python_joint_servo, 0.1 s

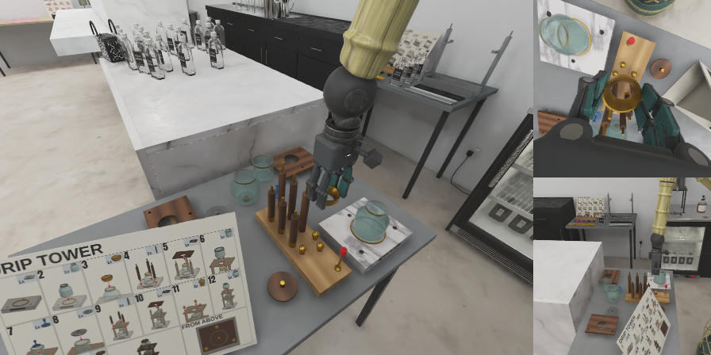R joints 136 18 -6 125 -47 -11 56, 565 -348 999, 1 0 -100, 45 89 0, 54. Torso joints 819. Camera 480 78 1382, 39 -67 -64, -87 -50 0
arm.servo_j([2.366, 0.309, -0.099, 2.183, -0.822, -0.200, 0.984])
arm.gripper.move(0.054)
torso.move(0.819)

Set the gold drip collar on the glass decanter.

arm.servo_j([2.373, 0.332, -0.188, 2.227, -0.897, -0.142, 0.989])
arm.gripper.move(0.044)
